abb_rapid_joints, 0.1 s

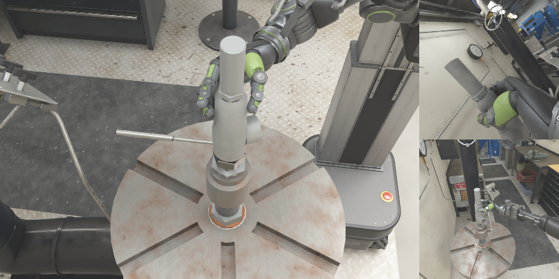R joints 154 -19 -58 115 -36 40 148, 514 -448 379, 99 12 -11, 12 -99 0, 52, tips 16 22 114, 25 95 111, 6 84 115, -11 87 111, -28 83 97. Torso joints 792. Camera 911 -417 868, -56 -9 -83, -14 99 -2
MoveAbsJ [153.6,-18.5,-57.6,115.5,-36.3,39.5,148.4], vmax, fine, tool0;
g_MoveTo 51.8;
Set_thumb [16.1,21.6,113.5];
Set_index [25.1,94.8,111.4];
Set_middle [6.4,84.4,114.5];
Set_ring [-11.3,86.9,111.3];
Set_little [-28.5,83.5,97.1];
Set_torso [791.9];

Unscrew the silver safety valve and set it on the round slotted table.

MoveAbsJ [153.6,-18.5,-57.6,115.5,-36.3,39.5,148.5], vmax, fine, tool0;
g_MoveTo 45.5;
Set_thumb [17.1,27.6,112.5];
Set_index [25.1,90.8,112.4];
Set_middle [6.4,82.4,114.5];
Set_ring [-11.3,85.9,111.3];
Set_little [-28.5,84.5,97.1];
